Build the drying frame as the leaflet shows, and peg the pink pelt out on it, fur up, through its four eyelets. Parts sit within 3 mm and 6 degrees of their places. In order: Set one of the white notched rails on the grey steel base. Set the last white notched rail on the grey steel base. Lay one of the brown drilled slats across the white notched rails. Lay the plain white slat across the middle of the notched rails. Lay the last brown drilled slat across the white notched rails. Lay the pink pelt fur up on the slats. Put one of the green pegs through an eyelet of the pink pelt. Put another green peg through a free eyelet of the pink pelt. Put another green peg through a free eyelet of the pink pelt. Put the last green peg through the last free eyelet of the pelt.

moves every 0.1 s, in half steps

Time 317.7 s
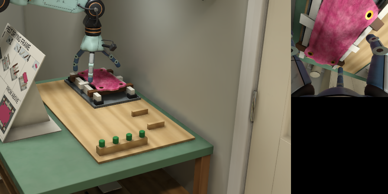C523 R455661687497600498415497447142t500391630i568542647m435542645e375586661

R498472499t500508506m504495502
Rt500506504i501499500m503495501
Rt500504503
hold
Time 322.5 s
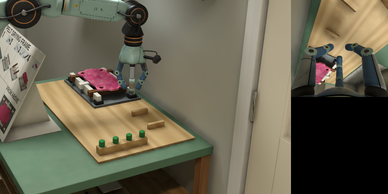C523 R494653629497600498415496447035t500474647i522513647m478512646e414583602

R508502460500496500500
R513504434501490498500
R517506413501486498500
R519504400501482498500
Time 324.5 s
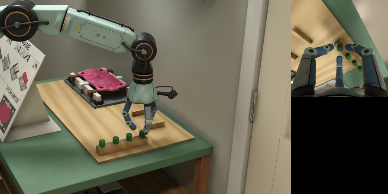C523 R504667580500600500436500423035t500474647i522513647m478512646e419585577

R500528500
R502522501
R500512500
hold
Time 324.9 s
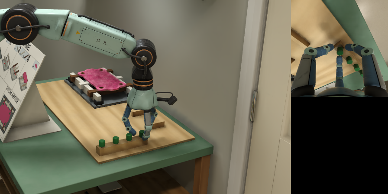C523 R504671581500600500436500423035t500474647i522513647m478512646e420587577

hold
hold
Rt500506500i496497500m504498501
hold
Rt500506500i496497500m504498500
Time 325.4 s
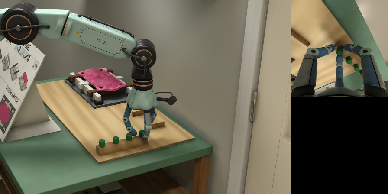C523 R504671580500600500436500423027t500479647i519511647m481511647e420587577

Rt500506500i496498500m505497500
Rt500506500i496498500m505497500
Rt500506500i496498500m505497500
Rt500506500i495497500m505497500
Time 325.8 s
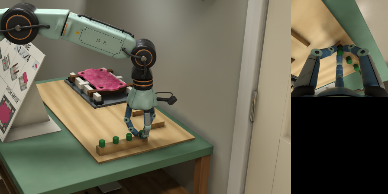C523 R504671581500600500436500423016t500486647i515509647m486508647e420587577

Rt500504500i495497500m505497500
R500492500t500502499i499499499m502499499
R500474500t500505497i495497497m505497497
R499450502t500508495i490494494m510494494
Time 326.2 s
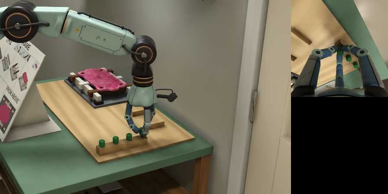C523 R504667581500600500436500423014t500487647i515508647m487507647e419586577

R498430506t500509495i489494494m510494494
R489428524t500507497i491495496m508495496
R478434548i492495496
R467454572
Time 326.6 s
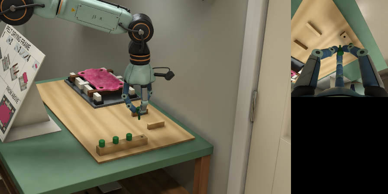C523 R500652588500600500436500423013t500487647i514508647m488507647e416574580

R459478590
R456494598
R455498600
R455500600
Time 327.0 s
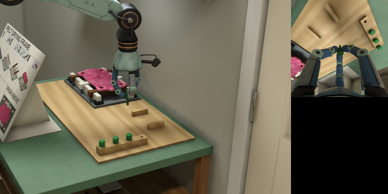C523 R490651609500600499436500423013t500487647i514508647m488507647e410563590

R455500600
R454500602502500501500
R455498600
R455500597
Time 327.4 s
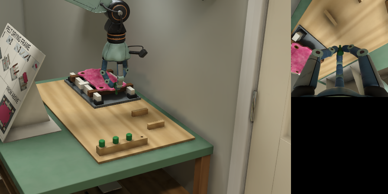C523 R480651631500600500436500424013t500487647i514508647m488507647e404558601

R455500600
R455500600
R455500600
R458506595
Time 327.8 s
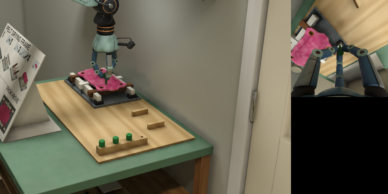C523 R470651652500600500436500424013t500487647i514508647m488507647e399558611

R462516585
R472526560
R487534530
R497530508
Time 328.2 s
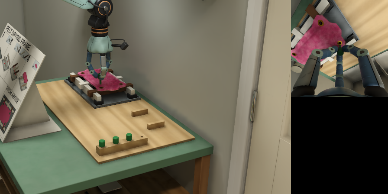C523 R464657663500600499436499424013t500487647i514508647m488507647e397562618

R500514500
hold
hold
hold
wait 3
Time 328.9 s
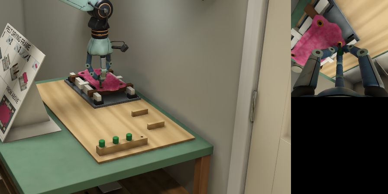C523 R465658663500600500436500424013t500487647i514508647m488507647e398562618

R503504499499500502500
R504508501498500503500
R503510502
R502510501
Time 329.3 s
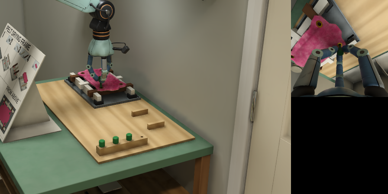C523 R465659663498600499436498424013t500487647i514508647m488507647e399565619

R500508500
R500508500
R498506499
hold
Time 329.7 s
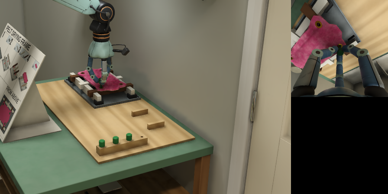C523 R465661663498600499436498424013t500487647i514508647m488507647e399565619

R498502499
R498504499
R500506500
R500506500
